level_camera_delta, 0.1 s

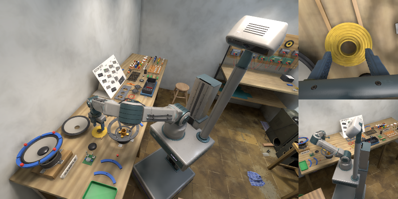R -276 787 650, 0 100 0, 89 0 -45, 62. Base. Camera 848, 6 62 79, 99 -10 0

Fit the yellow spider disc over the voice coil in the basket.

R500524499500500500500 B500500500
